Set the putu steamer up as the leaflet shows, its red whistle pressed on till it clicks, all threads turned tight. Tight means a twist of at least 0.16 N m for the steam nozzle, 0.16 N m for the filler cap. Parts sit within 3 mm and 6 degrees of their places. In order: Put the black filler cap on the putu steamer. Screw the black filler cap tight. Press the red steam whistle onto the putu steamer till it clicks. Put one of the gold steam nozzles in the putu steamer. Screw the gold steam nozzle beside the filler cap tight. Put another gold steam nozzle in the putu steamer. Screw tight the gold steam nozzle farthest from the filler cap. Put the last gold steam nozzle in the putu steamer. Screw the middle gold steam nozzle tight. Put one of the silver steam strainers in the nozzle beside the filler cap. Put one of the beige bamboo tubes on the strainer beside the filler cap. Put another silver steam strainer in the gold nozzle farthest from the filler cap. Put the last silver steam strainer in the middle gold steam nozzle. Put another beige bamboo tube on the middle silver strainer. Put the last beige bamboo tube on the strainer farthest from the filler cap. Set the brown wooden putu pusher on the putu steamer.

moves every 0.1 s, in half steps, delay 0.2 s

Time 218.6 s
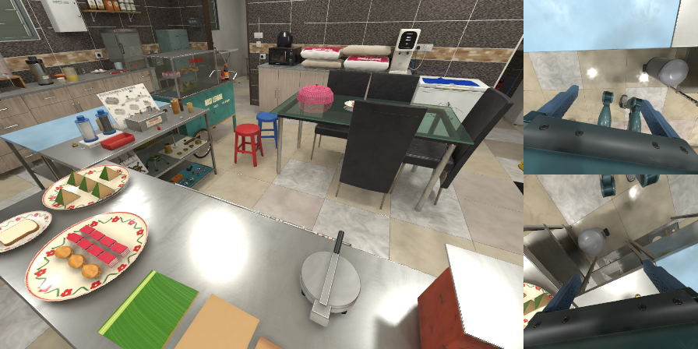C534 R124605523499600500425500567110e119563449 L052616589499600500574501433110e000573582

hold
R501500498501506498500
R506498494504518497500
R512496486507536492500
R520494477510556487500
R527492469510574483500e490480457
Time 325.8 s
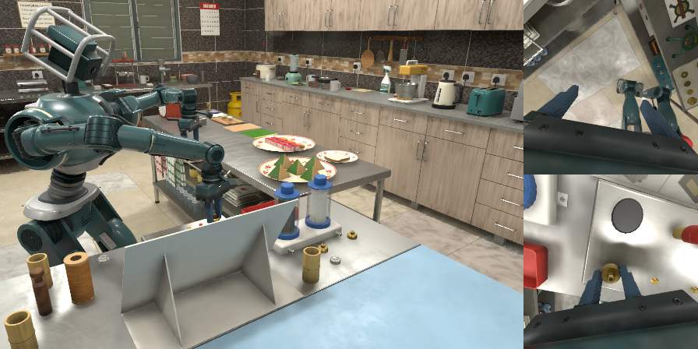C520 R467636521500600500433500426032e407557482 L429615644500600500478500402110e387568705

R500502500502622498500
R502502500502622498500
R502502500500614498500
R502502500500574498500
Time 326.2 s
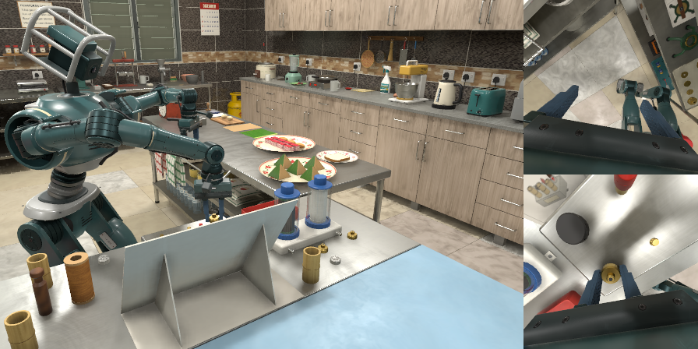C520 R467636521499600500400499507032e408554484 L429615644500600500478500402110e386568705

hold
hold
R502502500500500498500
hold
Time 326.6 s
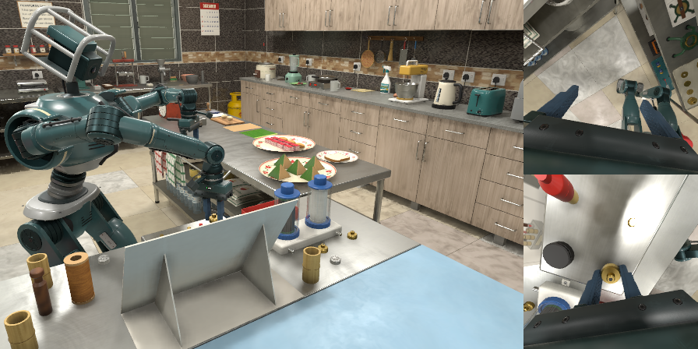C520 R467636521499600500408499539032e408553485 L429615644500600500478500402110e386568705

R502502500500500498510
R502502500500498498509
hold
hold
R500500500500492498500
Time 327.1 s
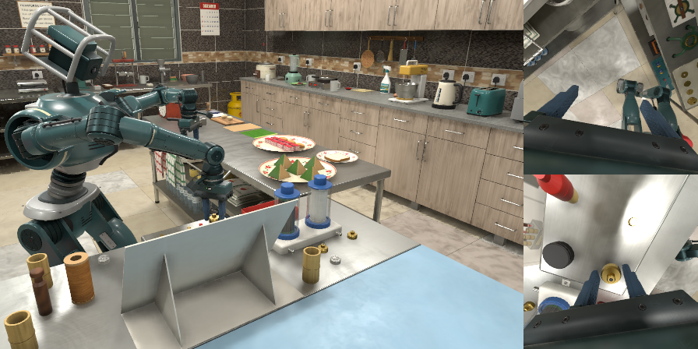C520 R467637521499600500408499538041e408553485 L429615644500600500478500402110e386568705

R500498500500454500500
R500498500498412500500
R500500500498392502500
R500502500498388502500
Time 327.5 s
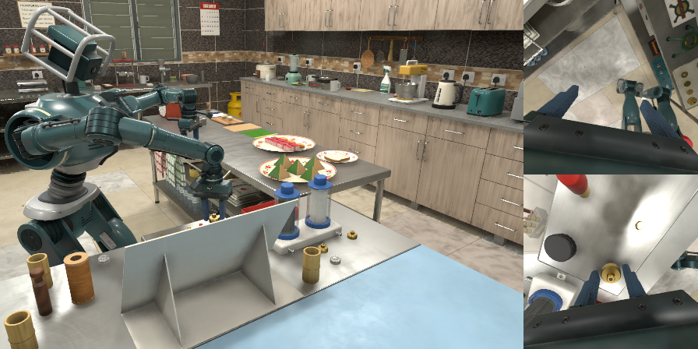C520 R467636521500600500400500507041e408554484 L429615644500600500478500402110e386568705

R500500500500386502500
R498500500500386502500
R500500500500386500500e498508494
R500500500498388500500
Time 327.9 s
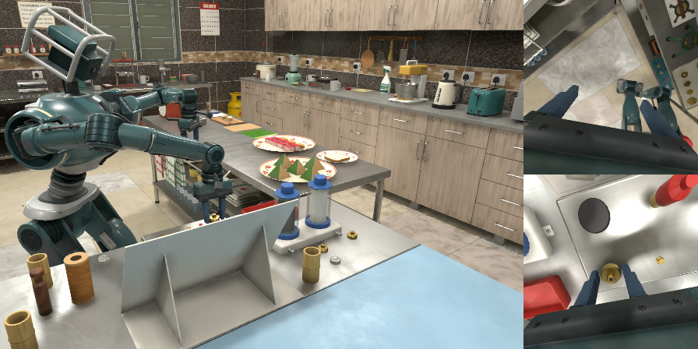C520 R467636521499600500428500430041e407558482 L429615644500600500478500402110e386568705

R500500500498388500500
R500502500500386502500
R500502500500386502500
R500500500498386500500
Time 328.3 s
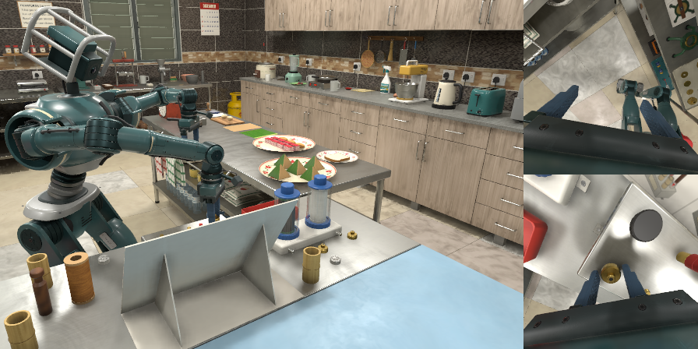C520 R467637521500600500503500400041e407560481 L429615644500600500478500402110e386568705

R500500500498386500500
R500500500500388502500e500506498
R500500500500386502500
R500500500500386502500
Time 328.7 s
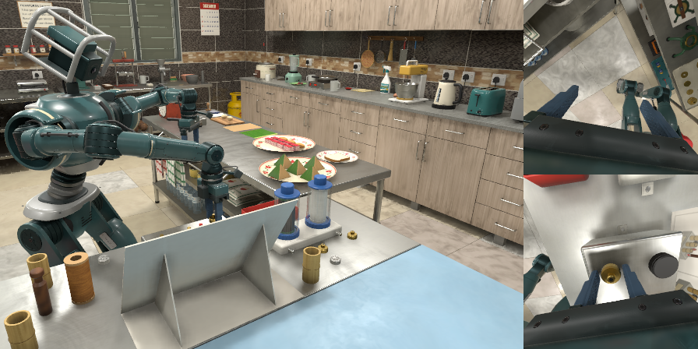C520 R467636521500600500576500435041e407562480 L429614644500600500478500402110e386568705

R500502500498386500500
R500500500498386500500
R500500500498388502500
R500500500500388502500
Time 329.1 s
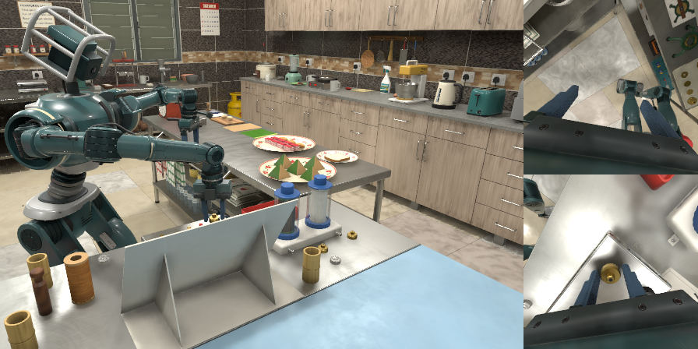C520 R467636521500600500599500514041e407564479 L429615644500600500478500402110e386568705

R500500502500386502500e500502500
R500500500498386502500
R500500502498386500500
R500502500500394500480
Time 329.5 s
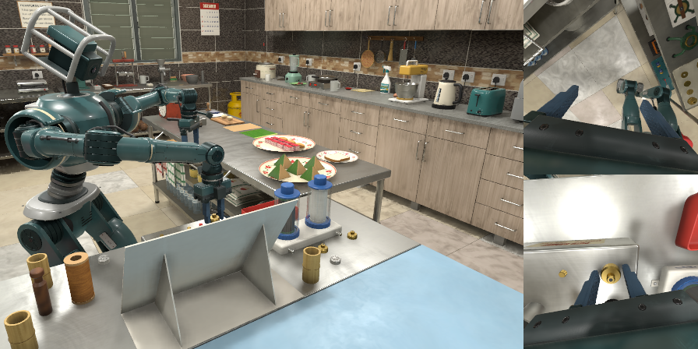C520 R467636521500600500557500582041e407565479 L429615644500600500478500402110e386568705

R500500500500432502500
hold
R500500500500496500500
R500500500500508500500
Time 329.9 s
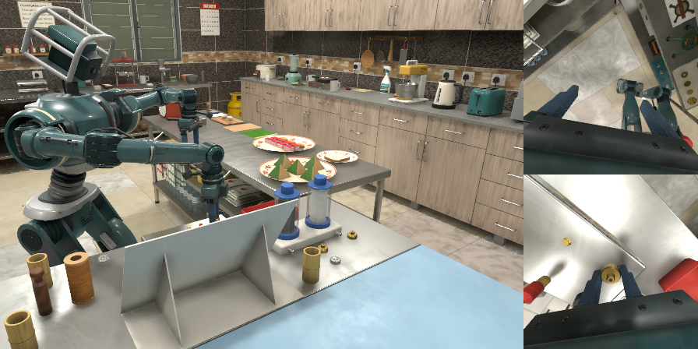C520 R467637521500600500509500600033e407567478 L429615644500600500478500402110e386568705

R500500500500550500500
R500500500500596498500
R500500500500618498500e502490504
R500500500502622498500
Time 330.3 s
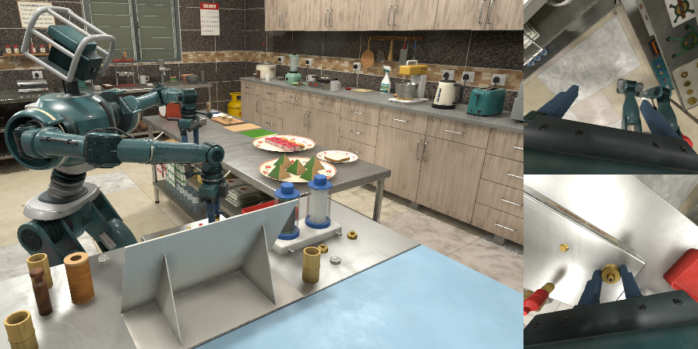C520 R467637521500600500543500590033e407566478 L429615644500600500478500402110e386568705

R500500500502620498500
R500500500502622498500e500488502
R500500500502622498500
R500500500500622496500
